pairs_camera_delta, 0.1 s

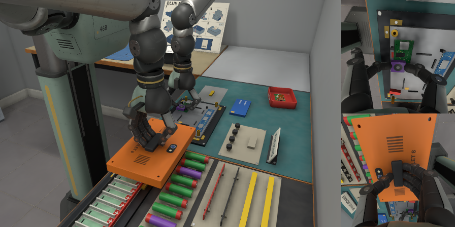R -39 61 638, 3 86 50, -91 -19 37, 18, tips 0 -19 145, 23 17 146, 0 17 146, -23 17 146. L 40 -19 928, 1 86 51, 90 21 -38, 24, tips 0 21 128, 23 -85 142, 0 -20 131, -23 -78 145. Base. Camera 467, -1 -86 -50

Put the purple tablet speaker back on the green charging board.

R: position x=+1 y=+0 z=+0 rotation rx=+0.0 ry=+0.0 rz=+0.1 grip=-15 thumb thumb_x=+0 thumb_y=+19 thumb_z=-8 index index_x=+0 index_y=-11 index_z=-4 middle middle_x=+0 middle_y=-10 middle_z=-3 ring ring_x=+0 ring_y=-13 ring_z=-5 | L: position x=+0 y=+11 z=+7 rotation rx=+0.2 ry=-0.1 rz=+0.1 grip=-15 thumb thumb_x=+0 thumb_y=-24 thumb_z=-16 index index_x=+0 index_y=-4 index_z=-3 middle middle_x=+0 middle_y=+38 middle_z=-31 ring ring_x=+0 ring_y=+0 ring_z=-1 | base forward=+0 left=+0 turn_left=+0.0
